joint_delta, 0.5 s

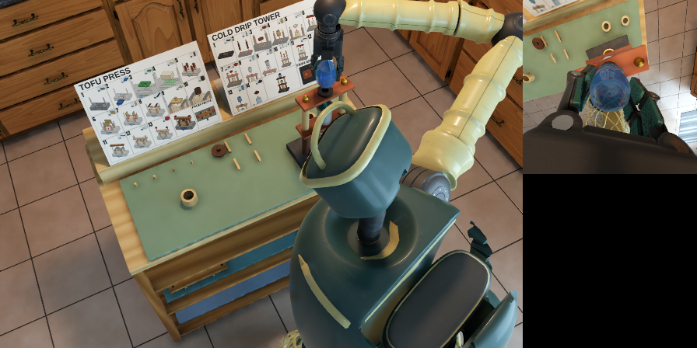R joints 154 80 39 124 104 95 -87, 536 -451 406, 0 0 -100, -80 -61 0, 56. Torso joints 731. Base. Camera -193 465 1627, 42 -36 -83, -71 -70 -6

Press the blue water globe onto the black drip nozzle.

R491509493507488485500489 B500500500
